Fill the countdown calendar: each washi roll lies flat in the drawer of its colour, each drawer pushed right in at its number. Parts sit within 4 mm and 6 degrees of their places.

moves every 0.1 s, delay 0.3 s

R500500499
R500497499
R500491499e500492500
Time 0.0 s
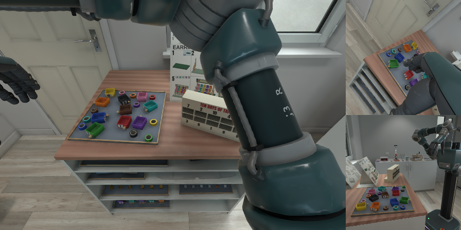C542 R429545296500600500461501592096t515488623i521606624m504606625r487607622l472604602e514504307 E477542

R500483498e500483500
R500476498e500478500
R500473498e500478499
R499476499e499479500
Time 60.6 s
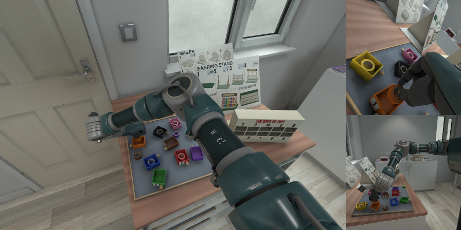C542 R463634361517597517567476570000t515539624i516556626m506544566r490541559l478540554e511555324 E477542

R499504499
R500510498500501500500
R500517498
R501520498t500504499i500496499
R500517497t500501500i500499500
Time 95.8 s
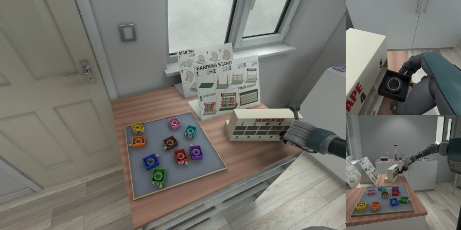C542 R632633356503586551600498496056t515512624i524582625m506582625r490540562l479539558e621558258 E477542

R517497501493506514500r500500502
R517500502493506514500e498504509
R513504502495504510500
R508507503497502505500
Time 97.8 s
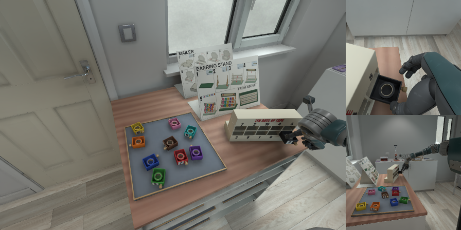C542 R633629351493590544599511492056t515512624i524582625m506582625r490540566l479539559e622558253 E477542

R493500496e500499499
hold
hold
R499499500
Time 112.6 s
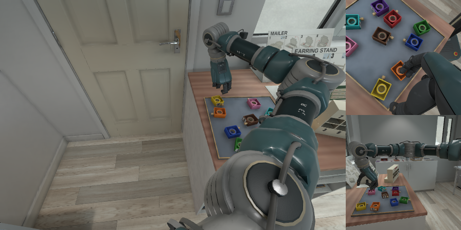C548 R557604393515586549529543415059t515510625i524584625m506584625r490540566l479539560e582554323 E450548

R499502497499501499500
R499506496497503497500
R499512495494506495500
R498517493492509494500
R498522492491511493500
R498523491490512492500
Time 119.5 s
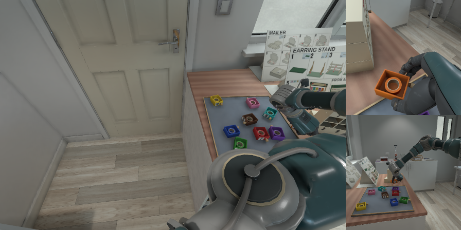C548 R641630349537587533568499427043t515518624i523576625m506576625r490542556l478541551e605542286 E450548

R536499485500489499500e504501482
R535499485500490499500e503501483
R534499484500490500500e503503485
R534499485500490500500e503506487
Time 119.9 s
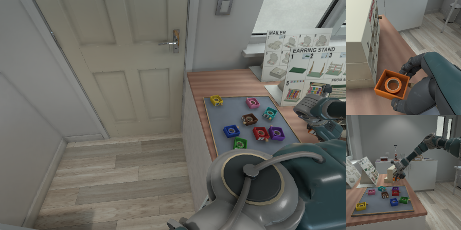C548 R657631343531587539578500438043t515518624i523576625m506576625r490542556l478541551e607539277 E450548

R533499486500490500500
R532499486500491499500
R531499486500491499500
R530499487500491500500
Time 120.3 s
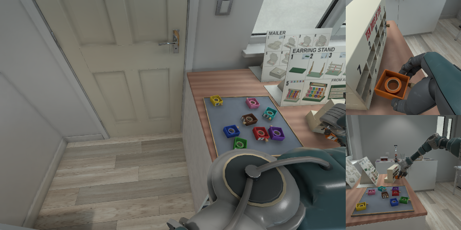C548 R672631337525587543587500450043t515518624i523576625m506576625r490542556l478541551e608539270 E450548

R528500488500492500500
R526499488500493500500
R523499491501493500500
R521499495501494499500
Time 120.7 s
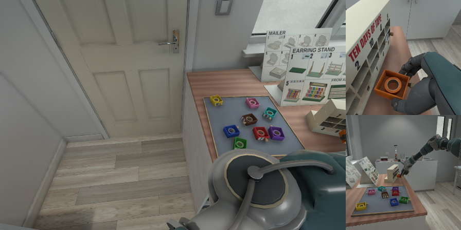C548 R685631332519587545593500462043t515518624i523576625m506576625r490542556l478541551e609541267 E450548

R514499503500496499500
R508499509
R503499510
R500499507
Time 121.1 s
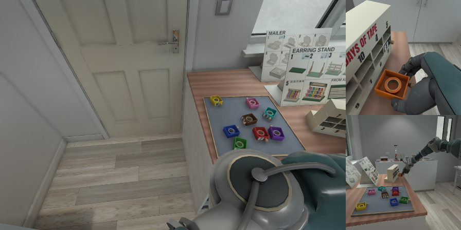C548 R696631330514587548596500471043t515518624i523576625m506576625r490542556l478541551e609546267 E450548

R498499503
hold
hold
hold
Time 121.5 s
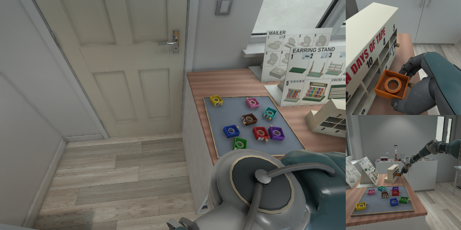C548 R698631333514587547596500472043t515518624i523576625m506576625r490542556l478541551e609549270 E450548

hold
hold
R496499500
R495499501
R495498501
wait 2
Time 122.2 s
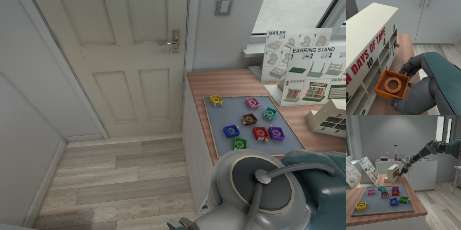C548 R698631333514587547596500472043t515518624i523576625m506576625r490542556l478541551e609550271 E450548

Rm501490497r500501499l500501500
hold
R498500501501499499500
R498500502
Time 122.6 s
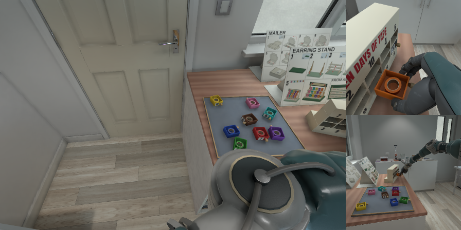C548 R697631334514587547596500472043t515518624i523576625m506576625r490542556l478541551e609549271 E450548

R498499503501500499500
R498498503
R498499504
R499499504
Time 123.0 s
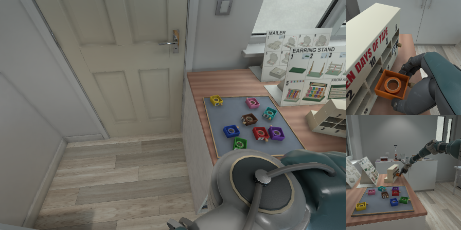C548 R697631335514586548596499473043t515518624i524576625m507576625r490543556l478542551e609550271 E450548

R499499505
R499499505
R499499507
R499499509
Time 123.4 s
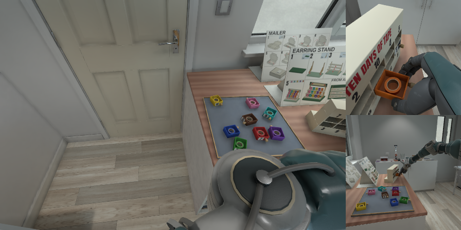C548 R698631336515586549596499472043t515518624i524576625m507576625r490543556l478542551e609551272 E450548

R498499508t506522495
R497500506
hold
hold
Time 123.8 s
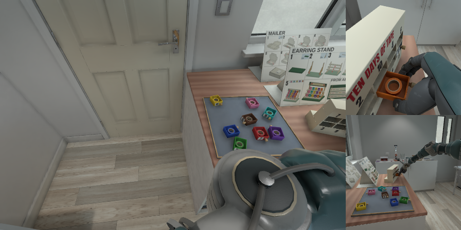C548 R699631339515586548596499472043t512518624i524575625m507576625r490543556l478542551e609553275 E450548

Rt505519496i499491498m499491498
Rt502508499i500496499m500496499
Rt499500500i500501500m500501500
Rt500499500
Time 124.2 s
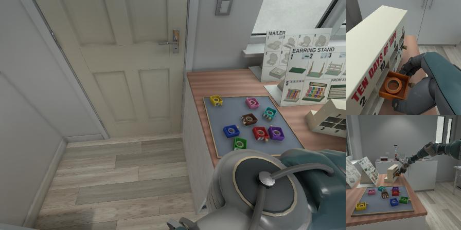C548 R699631339515586548596499472043t514518624i524575625m507576625r490543556l478542551e609553275 E450548

Rt500499500i500502500m500502500
Rt501498500i500502500m500502500
Rt501495500i500504500m500504500r500500501
Rt501496500i500504500m500504500r500499502l500499501
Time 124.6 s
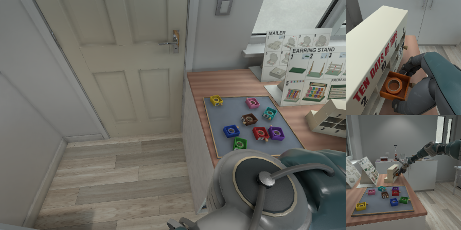C548 R699631339515586548596499472047t513516624i524577625m507578625r490543556l478542551e609553275 E450548

Rr500498506l501498505
Ri500501500m500500501r500499504l500499504
Rt501500500l501499506
R496498494r500498504
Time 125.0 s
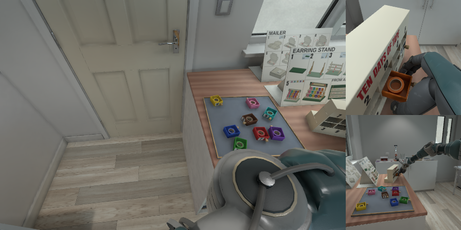C548 R699631340515586549596499472055t514512624i524582625m507582625r490542557l478541552e609553275 E450548

R494498488l501499503
R493497481
R491496477r500500502l500500501
R487495479
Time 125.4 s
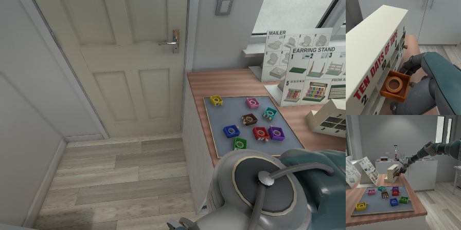C548 R698631338515586549596499472056t515512624i524582625m507582626r490540563l479540558e609553274 E450548

R482496487500499500500r500501501e500488484
R478499497499499501500
R476503504
R480505507
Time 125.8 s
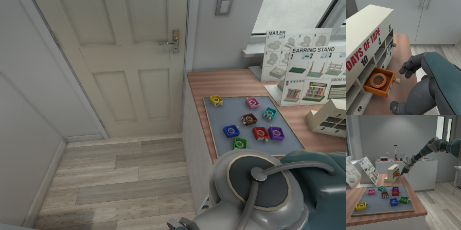C548 R695630330515586549596499472055t515512624i524582625m507582626r490539565l479539559e609545268 E450548

R487507508
R495505508
R499502510
R501500510
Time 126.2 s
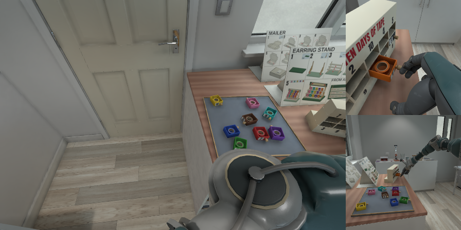C548 R687631332514587548596499473055t515512624i524582625m507582626r490540566l479539560e609542264 E450548

R500499509
R499499507500499500500
Ri502501501
Ri503501501
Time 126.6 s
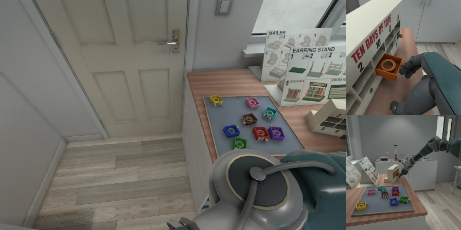C548 R688632335514587548596500473055t515512624i522581625m507582626r490540566l479539560e609544268 E450548

Ri503502501
R497499503
Ri503503500
R498499505
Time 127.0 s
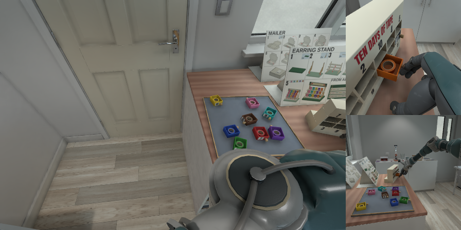C548 R688632336514587548596500473055t515512624i522580626m507582626r490540566l479539560e609545270 E450548

R499499509i503503500
R500499513i503503500
R501499515
R501500516i504503500
R501500516
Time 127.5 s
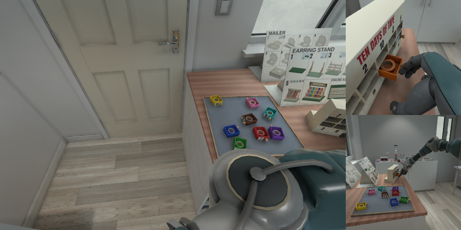C548 R688632337514587547596500473055t515512624i523581626m507582626r490540566l479539560e609545271 E450548

R501499514
R500499512
R500499509
Ri502504500
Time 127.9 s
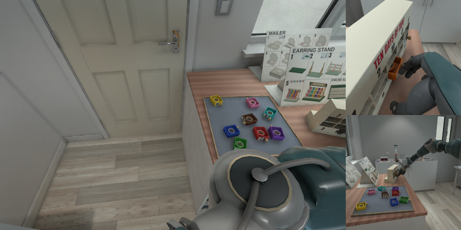C548 R690632343514587547596500473055t515512624i524581625m507582626r490540566l479539560e609547276 E450548

R498499503
hold
Ri501504500
hold
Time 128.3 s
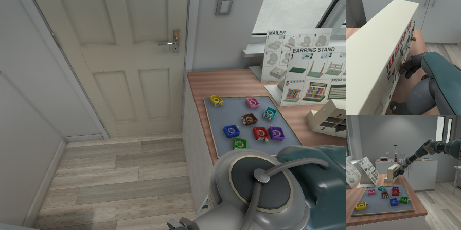C548 R691632346514587548596500473055t515512624i525581625m507582626r490540566l479539560e608549278 E450548

R498499502i501504500
Ri501504500
R498499502
Ri502505500
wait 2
R497499496
R494499490
R490499482
R483499481t500498500i499499500m500502499
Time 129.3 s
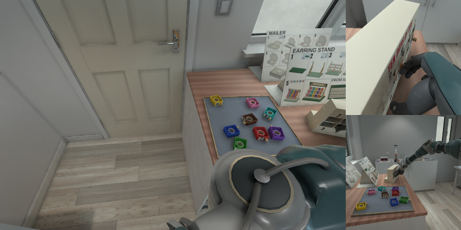C548 R691632346514587548596500473055t515512624i524582625m507582626r490540566l479539560e608549278 E450548

R472498495500499500500i498498500
R461499512500498500500e500493495
R452500520500496500500e500495496
R449499517500495500500e500495492
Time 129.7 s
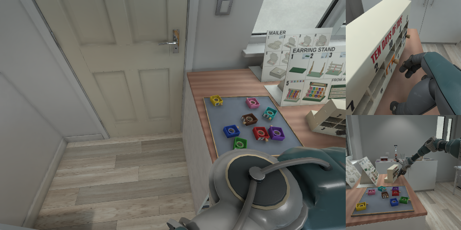C548 R686632340514587548596500473058t515511624i525585625m507583625r490540566l479539560e609544273 E450548

R448498514500494500500
R447499514500493500500
R447500516500493501500
R448499518500493501500
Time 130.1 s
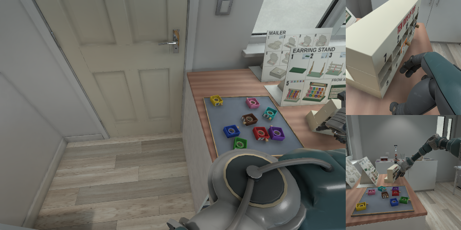C548 R667632347511587549598499479059t515510624i524584625m507584625r490540566l479539560e609540269 E450548

R449499519500493500500e500503507
R449499520500493500500
R450499521500493500500
R451499522500493500500
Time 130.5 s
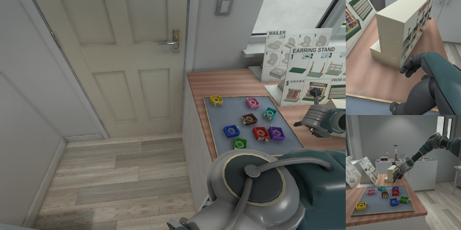C548 R645632353506587549599500489059t515510624i524584625m507584625r490540566l479539560e609538268 E450548

R451500524500493500500e498508520
R451500524500493500500
R452499525500493500500
R452498526500493500500
